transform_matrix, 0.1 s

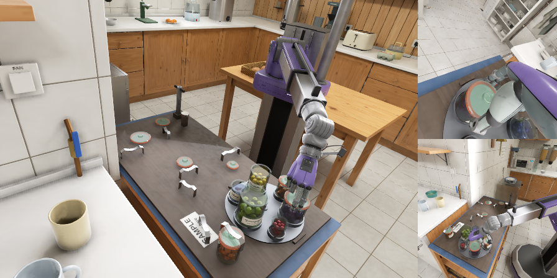R 692 417 109, 0 0 -100, 97 24 0, 79, tips 15 -2 122, 24 91 123, 6 93 123, -8 29 64, -18 31 56. Base. Camera 1367 521 674, -69 -49 -54, -63 77 11
matrix: -0.238 0.971 -0.001 0.692 0.971 0.238 0.001 0.417 0.001 -0.001 -1.000 0.109; gripper: 0.079; thumb: 0.015 -0.002 0.122; index: 0.024 0.091 0.123; middle: 0.006 0.093 0.123; ring: -0.008 0.029 0.064; little: -0.018 0.031 0.056
base: 0.000 0.000 0.000

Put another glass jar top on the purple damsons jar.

matrix: -0.242 0.970 -0.002 0.692 0.970 0.242 0.001 0.417 0.001 -0.002 -1.000 0.125; gripper: 0.088; thumb: 0.015 -0.008 0.122; index: 0.024 0.098 0.121; middle: 0.006 0.099 0.123; ring: -0.008 0.029 0.067; little: -0.017 0.031 0.060
